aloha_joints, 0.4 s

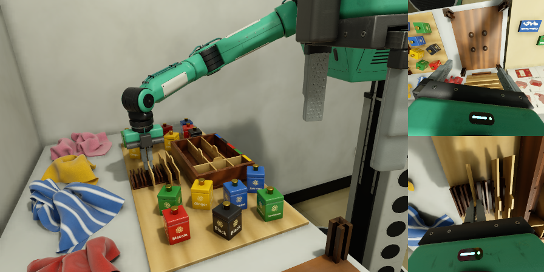R joints 67 8 -85 61 69 -80 -53, 668 -3 818, 0 0 -100, -96 -29 0, 3. L joints -48 81 61 120 91 -104 23, 385 528 1100, 0 0 -100, 0 100 0, 110. Torso joints 695. Base. Camera 527 753 1187, -5 -93 -35, -100 7 -6
[-0.829, 1.415, 1.065, 2.099, 1.594, -1.821, 0.402, 1.00, 1.164, 0.145, -1.490, 1.072, 1.206, -1.396, -0.927, 0.03, 0.695, 0.000, 0.000, 0.000]

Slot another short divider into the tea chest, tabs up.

[-0.829, 1.415, 1.065, 2.098, 1.595, -1.821, 0.402, 1.00, 1.249, 0.186, -1.464, 1.191, 1.260, -1.494, -0.848, 0.00, 0.695, 0.000, 0.000, 0.000]
